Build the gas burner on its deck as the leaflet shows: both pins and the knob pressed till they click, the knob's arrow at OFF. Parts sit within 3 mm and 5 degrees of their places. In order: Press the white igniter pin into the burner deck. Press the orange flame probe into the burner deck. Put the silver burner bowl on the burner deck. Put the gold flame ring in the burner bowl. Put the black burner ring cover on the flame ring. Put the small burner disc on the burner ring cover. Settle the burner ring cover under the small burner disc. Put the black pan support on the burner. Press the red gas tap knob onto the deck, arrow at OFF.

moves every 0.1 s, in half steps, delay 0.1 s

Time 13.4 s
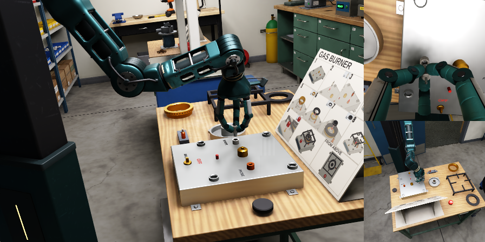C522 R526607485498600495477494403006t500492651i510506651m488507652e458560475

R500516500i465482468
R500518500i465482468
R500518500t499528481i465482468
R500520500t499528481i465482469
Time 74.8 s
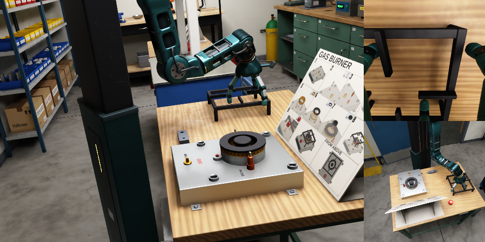C522 R550617575500600500456500410133t500425653i564537653m435537653e483570532

Rt500502500i497498500m503498500
Rt500503500i497498500m503498500
Rt500498500i497498500m503498500
Ri497498500m503498500
R500500500i501501500m503498500
Rm503498500
Rm503498500
Rm503498500
Ri501501500m503498500
Rm503498500
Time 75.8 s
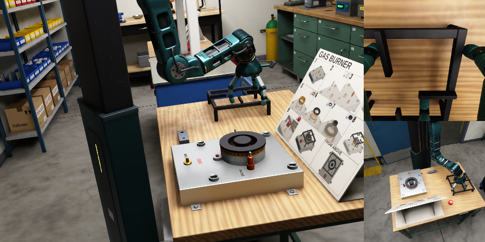C522 R550617575500600500456500410126t500424653i562536653m443533653e483570532

Rm503498500
Rm503498500
Ri501501500m503498500
Rm504498500
Rm504498500
Rm504498500
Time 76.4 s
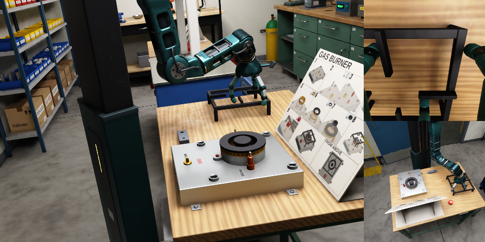C522 R550617575500600500456500410122t500424653i564537653m449529653e483570532

Ri501501500m504498500
Rm504498500
Rm504498500
Ri501501500m504498500
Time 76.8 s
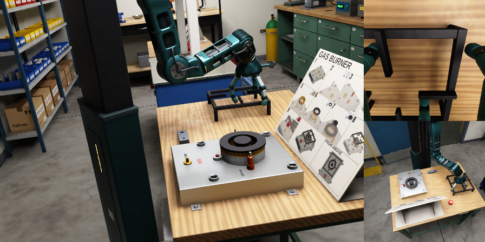C522 R550617575500600500456500410120t500424653i565538653m454527653e483570532

Rm504498500
Rm504498500
Rt500506500i499500500m501499500
Rt500520501i481489503m517490497
Rt500534500i462478501m533481489
Rt500541497i452472495m543475480
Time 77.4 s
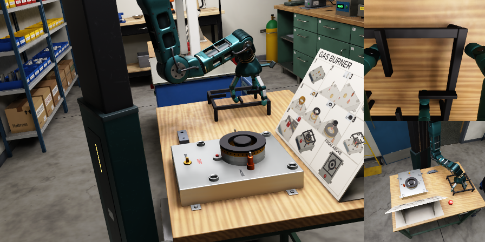C522 R550617575500600500456500410111t500429653i562536654m458524653e483570532

Ri453473494
Ri453473494m537479483
Rt500539496i452472493m530483485
Rt500538497i451471493m529483486
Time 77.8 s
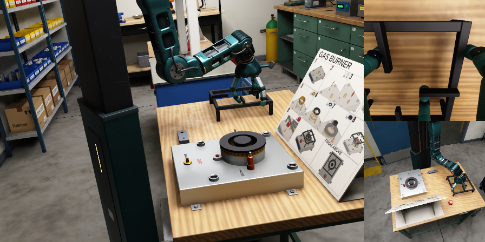C522 R550617575501600500456500410100t500432652i561535654m468519651e482570532

Ri453472494
Ri454472494
R499484496i454472494m530484486
R496466487501504504500i452470494m529484486
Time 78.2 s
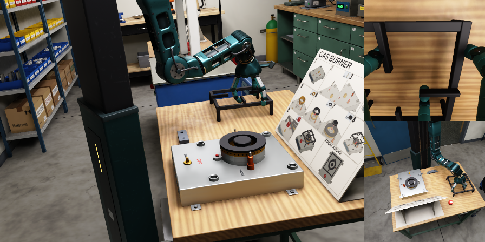C522 R550617575502600500456500410100t500432652i561535654m468519651e482570532

R492454467503510503500i452470493m530484486
R485452443506520503500i453470494m530484486
R479450421504524504500i454470494m530485486
R478452414504526504500i454469494m530485486
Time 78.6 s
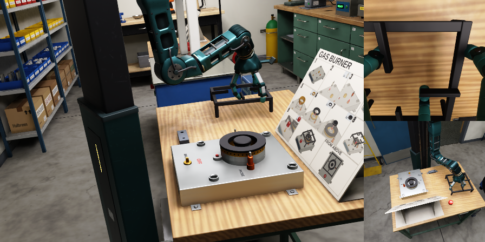C522 R549611568501600499449500414100t500432652i561535654m468519652e479571530

R478458414506526503500i454469494m530485486
R478464417506526503500t501538497i454469494m530485486
R479464418504526504500t501538497i454468494m530485486
R478464417504528504500t501538497i455468494m530486486
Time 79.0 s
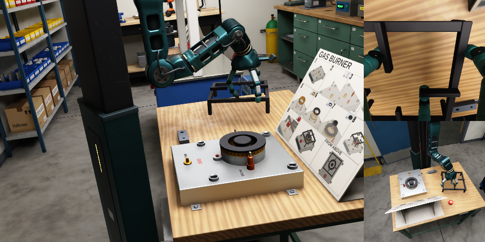C522 R544604551501600500434501425100t500432652i561535654m468518652e472571527

R477462415504528504500t501538497i455468494m530486486
R477462415504526504500t501538497i455468494m530486486
R478462417503526503500t501538497i455468494m529486486
R481462417503526503500t501538497i455468494m529487487
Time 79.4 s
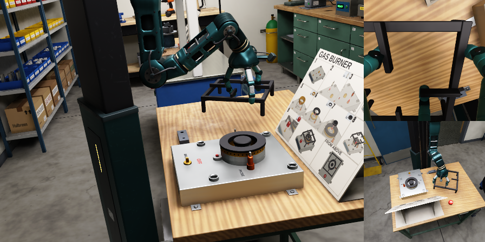C522 R540597533499600500421500439100t500433652i561535654m468518652e468571528

R482464416503528503500t501538497i455467494m529487487
R481466414503528503500t501538497i455467494m529487487
R481468414503530503500t501538497i455467494m528487487
R481470414501530501500t501538497i456467494m528488488
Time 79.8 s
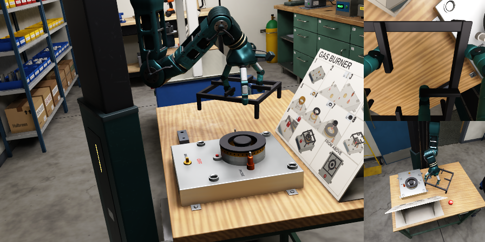C522 R535591516498600500410498456100t500433652i561535654m468518652e470571529

R480474413501530501500t501538497i456467494m528488488
R477478413501532501500t501538497i456467494m528488488
R477482413500534500500t501538497i455466494m528488488
R474488413500534497500t501538497i455466494m527489488
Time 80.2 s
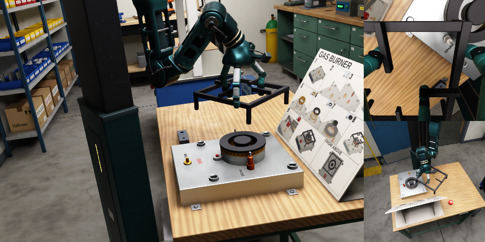C522 R531587498497600499403497477100t500433652i562536654m468519652e475571526

R470494414500536497500t501538497i456466494m527489489
R468500415500536497500t501538497i456466494m527489489
R468506415500536497500t501538497i456466494m527489489
R467512416502538496500t501538497i456466494m527490489
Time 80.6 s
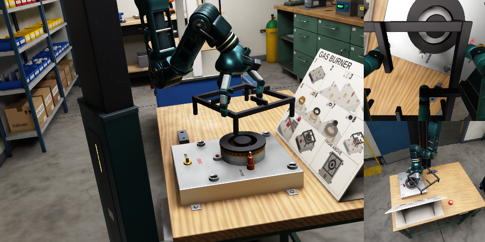C522 R525587480498600497400498503100t500433652i561536654m468519652e477571523

R468520421504538496500t501538497i456466494m526490489
R471526421503538494500t501538497i456465494m526490489
R475532431502532496500t501538497i457465494m526490490
R481540452502522496500t501538497i457465494m526491490
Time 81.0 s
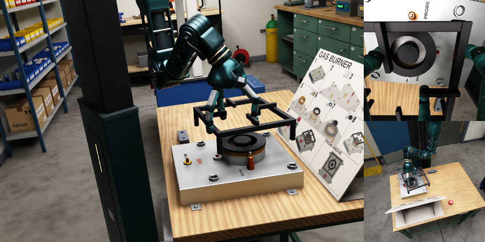C522 R518593463498600498404499529100t500433652i562536654m468519652e477571520

R488534475503512497500t501538497i457465494m526491490
R496514493t501538497i457465494m526491490
Rt501538497i457465494m526491490
R501490501503500494500t501538497i457465494m526491490
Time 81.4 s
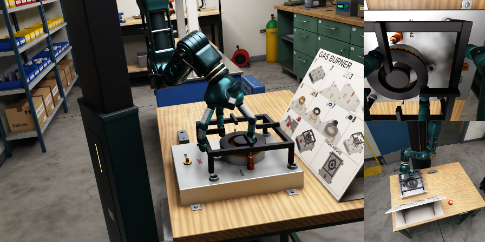C522 R515601456497600498408498540101t500433652i562536654m467519652e477571520

Rt501538497i457465494m525492490
Rt501538497i457465494m525492490
R500492500505500493500t502538497i458465494m525492490
R500492500505500490500t502538497i458465494m525492491
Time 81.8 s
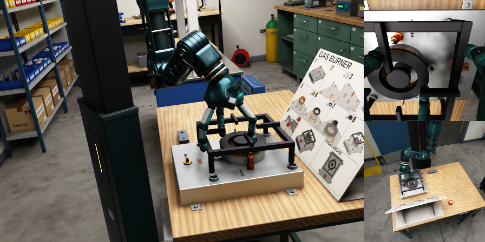C522 R516600456498600498408499540101t500433652i562536654m467519652e477571520

R503496500506500489500t502538497i457464494m525493491
R501504501t502538497i457464493m524493491
R501510501t502538497i458464494m524493491
R499514501t502538497i458464494m524494491
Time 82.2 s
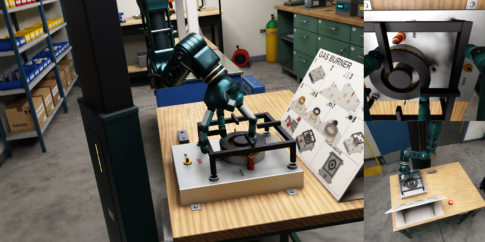C522 R516602456501600499408502540101t500433652i562536654m467519652e477571520

R499508501t502538497i458464494m524494491
R499500501503500494500t502537497i459464494m524494491
Rt502537497i458463493m524494491
Rt502537497i457462493m524495492
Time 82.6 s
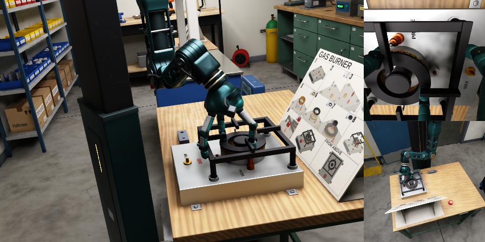C522 R516605456501600499408502540101t500433652i562536654m467519652e476571521

Rt502537497i457462493m524495492
R500500500t501519501i477482502m512497497
R500500500502500496500t500501500i500500501m501500500
Rt500499500i501500500m499500500
R500500500t500499500i501500500m498501500
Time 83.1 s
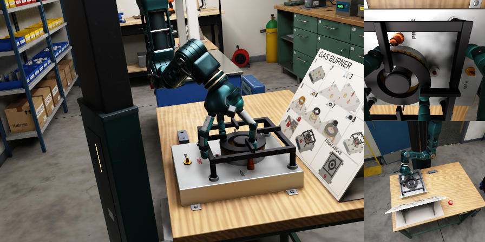C522 R516605456501600499408501540104t500431652i564537654m467519652e476571521

Rt500499500i501500500m498501500
Rt500498500i501501501m498501500
Rt500495500i507504500m489507500
Rt500491500i507504500m476514499
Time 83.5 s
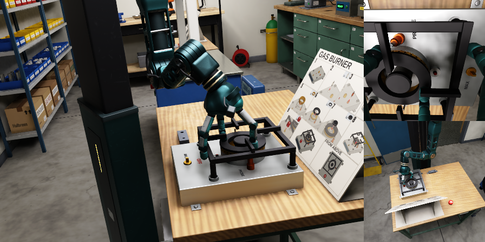C522 R516605456503600500408503540109t500429652i566538654m464521652e476571521

Rt500489500i505503499m464521497
Rm461522493
Rt500498500m479512496
Rm499501501
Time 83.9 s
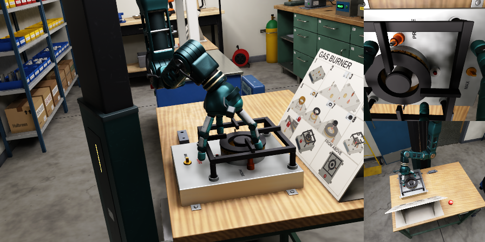C522 R516605456503600500408503540148t500417652i573542653m424544649e476571521

Rt500502501m508495504
Rt500502500m508495503
hold
Rm502499501
